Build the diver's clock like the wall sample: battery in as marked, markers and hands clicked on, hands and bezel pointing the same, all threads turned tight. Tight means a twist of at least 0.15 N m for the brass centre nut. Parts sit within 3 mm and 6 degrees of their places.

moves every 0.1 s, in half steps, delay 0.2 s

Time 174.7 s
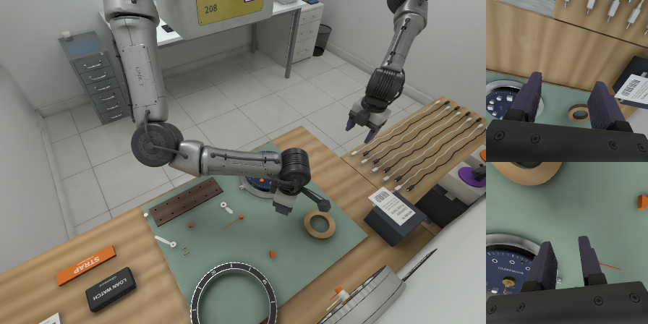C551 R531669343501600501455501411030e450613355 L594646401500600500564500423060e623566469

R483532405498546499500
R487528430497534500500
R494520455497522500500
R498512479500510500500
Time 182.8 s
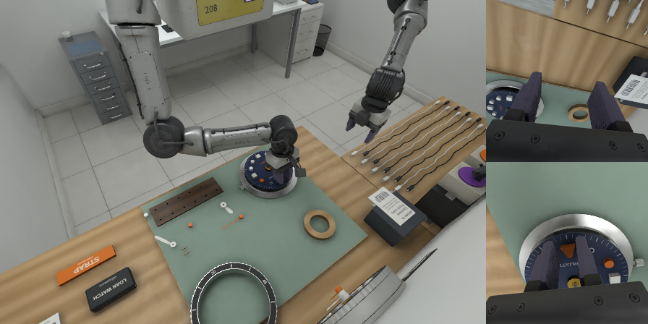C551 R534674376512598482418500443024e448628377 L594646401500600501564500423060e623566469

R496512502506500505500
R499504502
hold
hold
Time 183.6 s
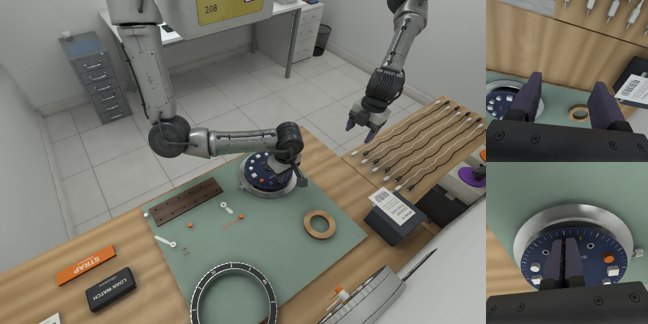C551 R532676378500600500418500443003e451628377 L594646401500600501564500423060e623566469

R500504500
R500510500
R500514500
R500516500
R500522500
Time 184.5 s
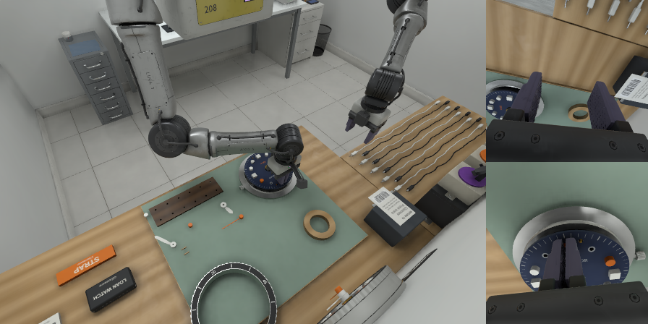C551 R532677378500600500418500443003e451628377 L593646401500600500564500423060e623566469

R499502502
R499498502
hold
hold
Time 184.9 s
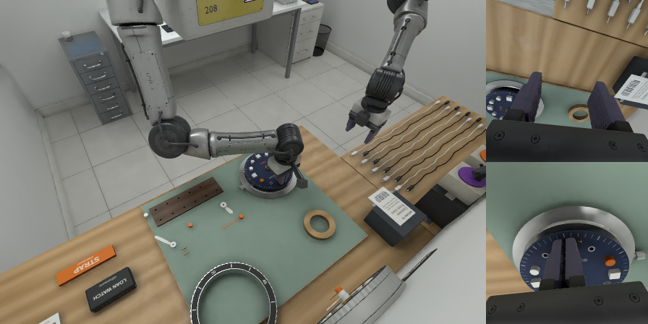C551 R532677378500600500418500443003e451628377 L594646401500600501564500423060e623566469

hold
hold
R497484498500500500520
R489468494500496500500
R460466477500486500500
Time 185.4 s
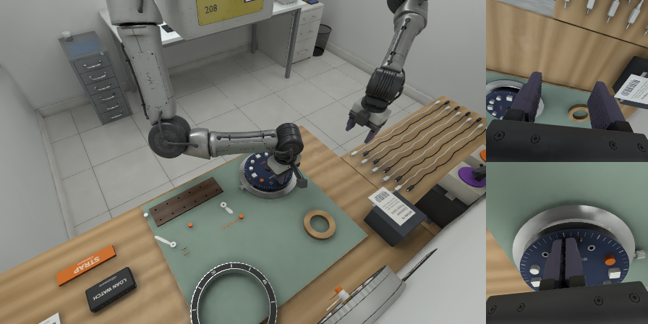C551 R532677378500600500418500443003e451628377 L594646401500600501564500423060e623566469

R426476459502478501500
R399482445502470501500
R390486440500466500500
R388492439500464500500
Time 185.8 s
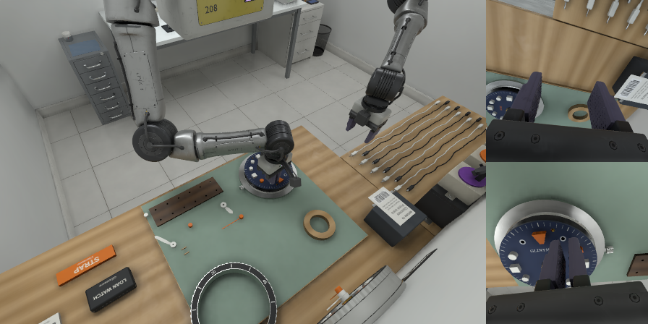C551 R521670372500600500425500434013e442626372 L594646401500600501564500423060e623566469

R387498441502466501500
R388500439502466501500e392444461
R388502439500464500500e395436467
R387508438500464500500
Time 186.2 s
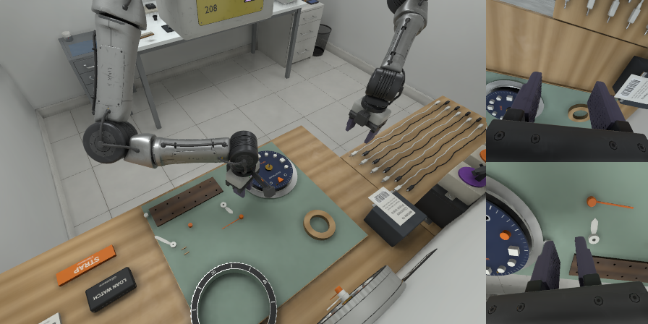C551 R498669359500600500444500417023e419618362 L594646401500600501564500423060e623566469

R389518442500466500500
R398526446500470500500
R412530451500472500500
R435526464500480500500
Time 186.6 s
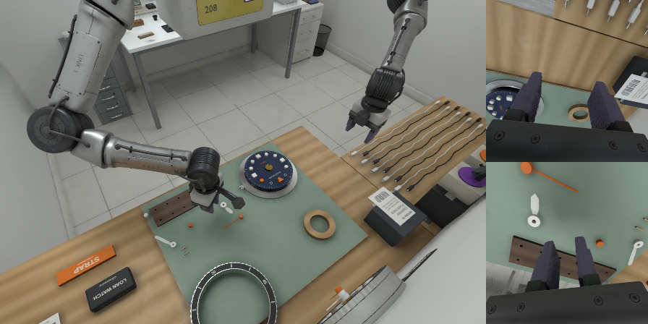C551 R477671347500600500465500406023e398605357 L594646401500600500564500423060e623566469

R458518476500486500500
R480510490
hold
hold
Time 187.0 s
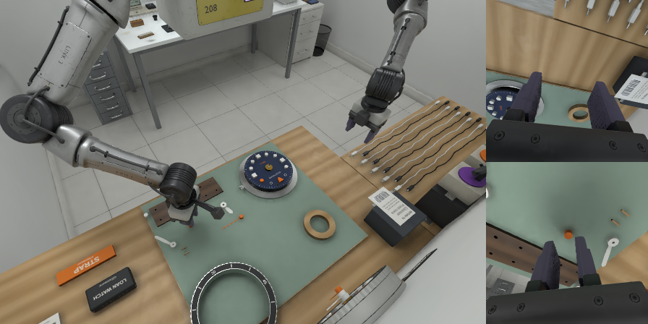C551 R462676339500600500481500402023e389598356 L594646401500600501564500423060e623566469

hold
R500514500
R500530500
R502538501
R502534501
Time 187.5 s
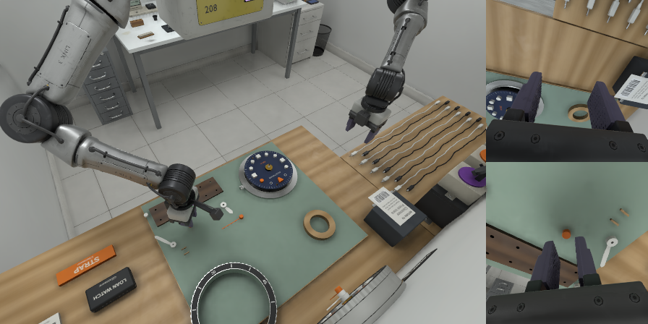C551 R461676339500600500481500402023e389598357 L594646401500600501564500423060e623566469

R500530500
R499526502
R499516502
hold
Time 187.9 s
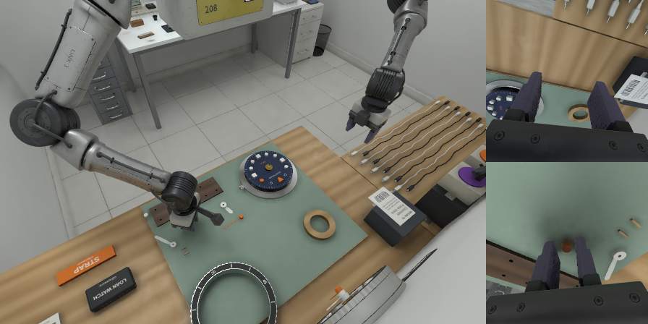C551 R462685339500600500481500402023e391601358 L594646401500600501564500423060e623566469

hold
R500500500500500500477
R500500500
hold
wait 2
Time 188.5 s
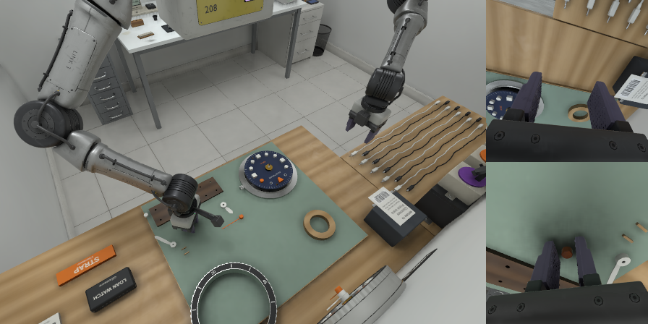C551 R461687339500600500481500402023e392602359 L594646401500600501564500423060e623566469

hold
hold
hold
R502484501
R508468503
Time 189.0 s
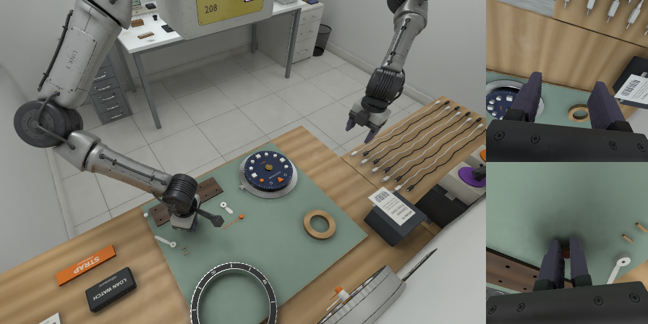C551 R461687339500600500481500402011e392602358 L594646401500600501564500423060e623566469

R531458516
R557456530
R584458545
R595464553500498500500
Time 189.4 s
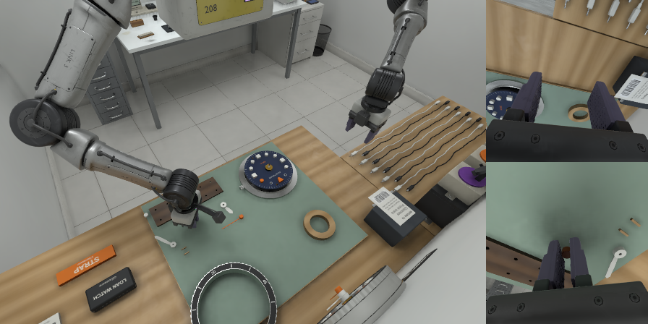C551 R464681340500600500481500402011e392601358 L594646401500600501564500423060e623566469

R601476558
R604488558
R606496559e595546506
R606500559
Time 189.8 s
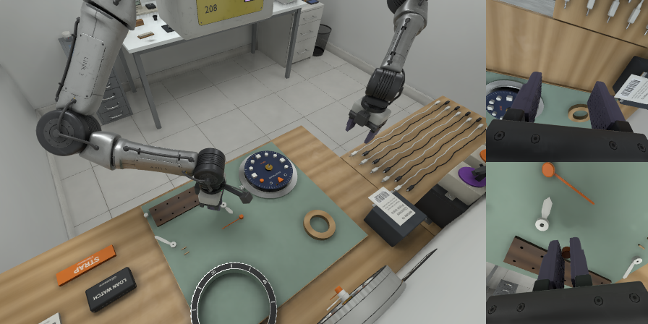C551 R483673351500600500481500402011e404608357 L594646401500600501564500423060e623566469

R604504558
R601508558
R595512553
R582516547
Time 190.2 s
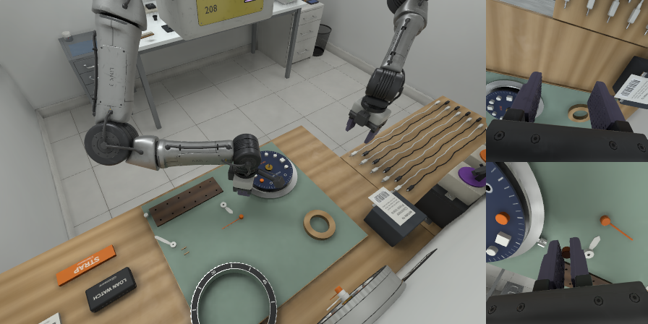C551 R505673364500600500481500402011e424618360 L594646401500600501564500423060e623566469

R559514534
R539510522500498500500
R518504509
hold
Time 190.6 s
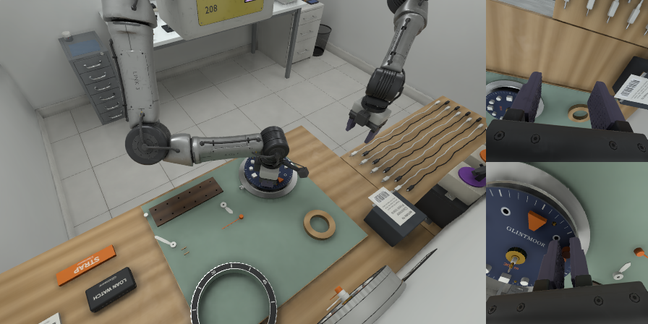C551 R523676374500600500481500402011e441623366 L594646401500600501564500423060e623566469

hold
hold
hold
R500506500
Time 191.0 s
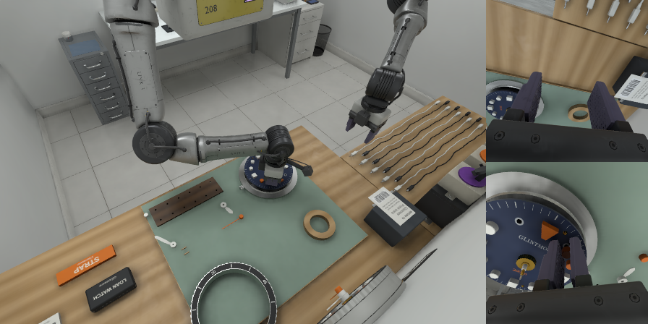C551 R525677375500600500482500402011e444623367 L594646401500600501564500423060e623566469

R500510500
R500510503
R502506501
R500504500
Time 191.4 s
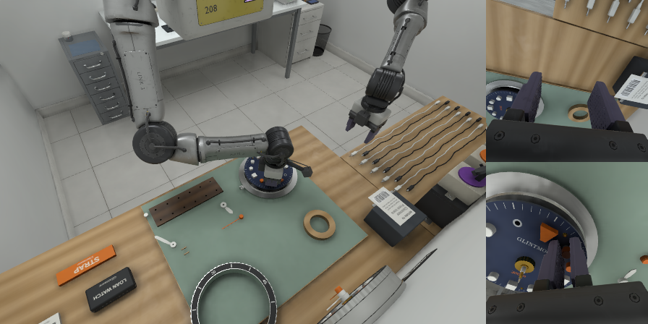C551 R525678375500600500482500402011e444623367 L594646401500600501564500423060e623566469

R500504500
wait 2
R500510500498502499500
R500516500
R500522500
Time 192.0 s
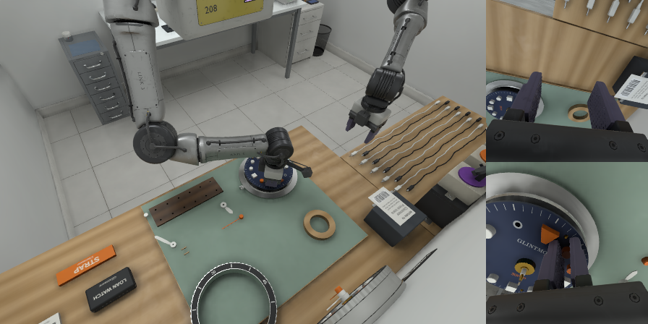C551 R525679375500600500482500402011e444624368 L594646401500600501564500423060e623566469

R500526500
R500526500
R500522500
R500512500
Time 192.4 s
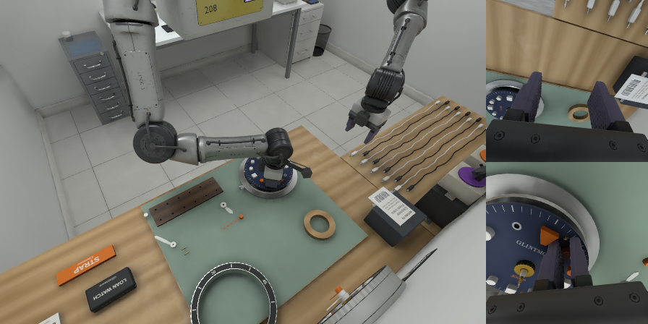C551 R525679375500600500481500402012e444624368 L594646401500600501564500423060e623566469

R500500500500500500510
R500498500500500500506
hold
hold
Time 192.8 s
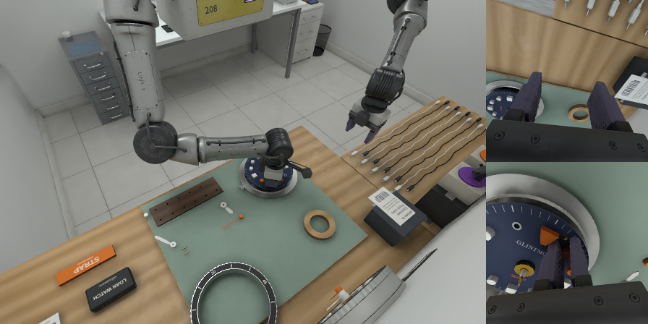C551 R525679375500600500481500402012e444624368 L594646401500600501564500423060e623566469

hold
hold
hold
hold
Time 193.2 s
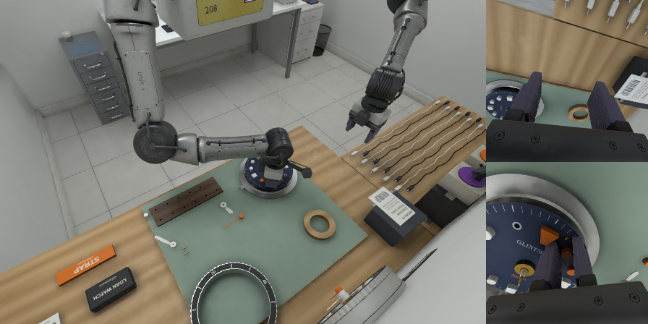C551 R525679375500600500481500402018e444624368 L594646401500600501564500423060e623566469

R500488500
R497478500500500500489
R498482499
hold
hold
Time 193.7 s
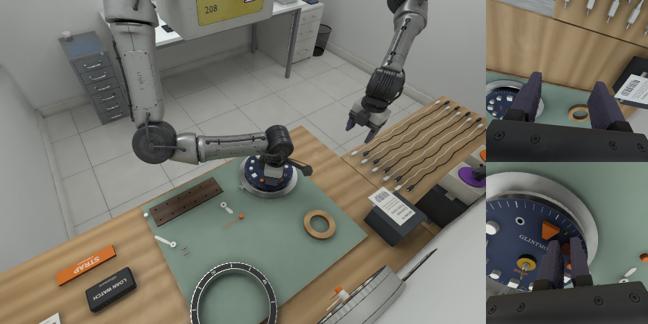C551 R525676375500600500481500402012e444623367 L594646401500600501564500423060e623566469

hold
R500506500
R500510500
R500514500
R500516500
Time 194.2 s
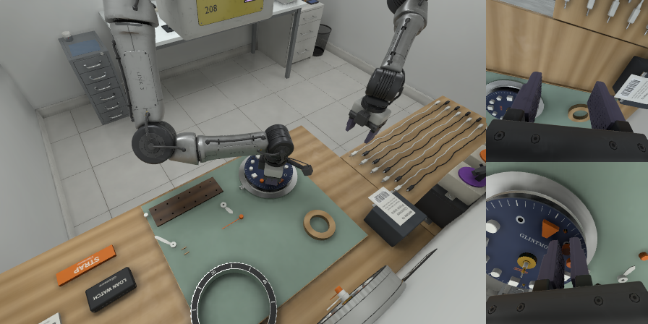C551 R525676375500600500481500402012e444623367 L594646401500600501564500423060e623566469

R500520500
R499524502
R499524502
R499518502
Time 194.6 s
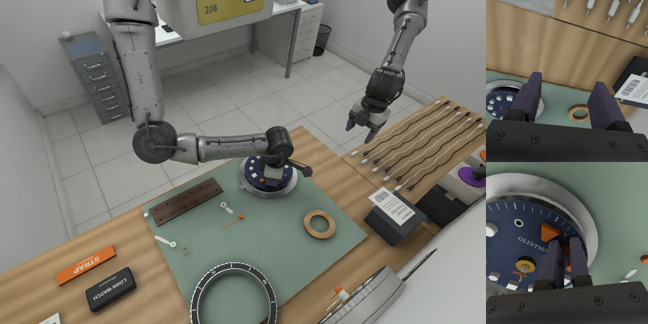C551 R525678375500600500481500402012e444624368 L594646401500600501564500423060e623566469

R497504500
R497492500
R499490502
R500492500
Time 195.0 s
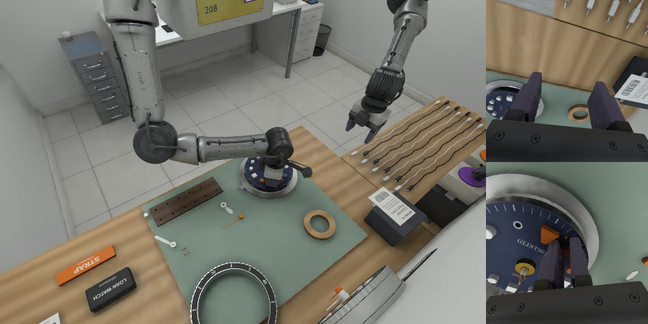C551 R525679375500600500481500402012e444624368 L594646401500600501564500423060e623566469

R500496500
hold
hold
hold
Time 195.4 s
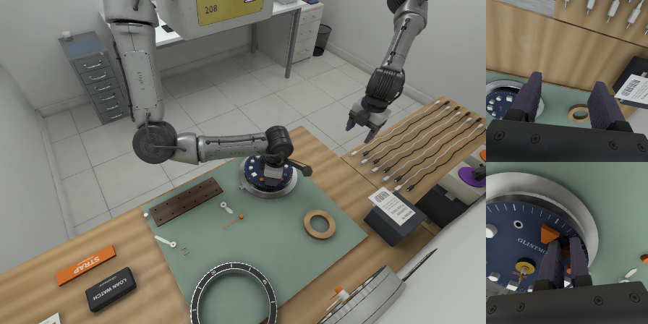C551 R525677375500600499481499402012e444624368 L594646401500600501564500423060e623566469

hold
R497484500500500500511
R488468496500498500500e488488483
R455468486500490500500
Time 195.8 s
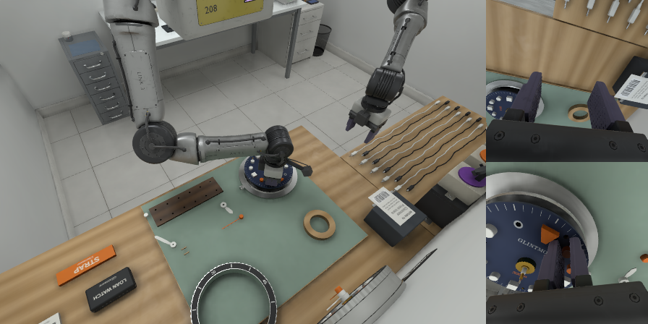C551 R525677375500600499481499402012e444624368 L594646401500600501564500423060e623566469

R421478476502482501500
R393486470502478501500
R384488465500474500500
R379490465500474500500
